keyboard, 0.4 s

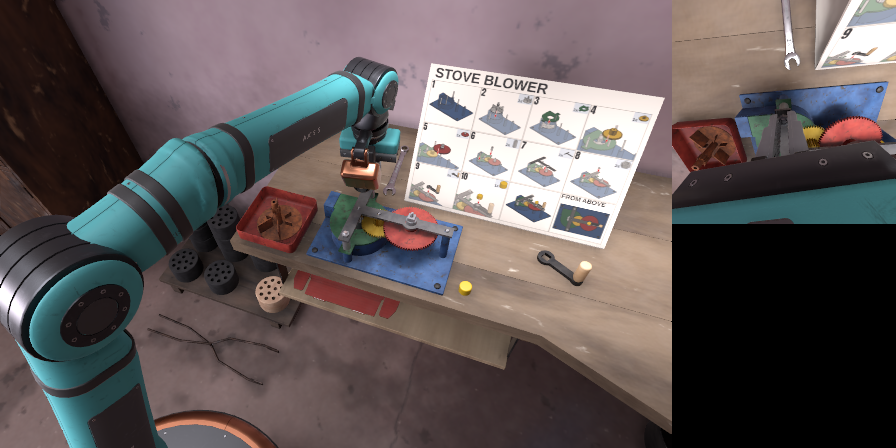R 24 678 672, 0 100 0, 97 0 -25, 12. Camera 1583, -6 77 63, 100 7 0

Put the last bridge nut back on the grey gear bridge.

> w1 e2 z12
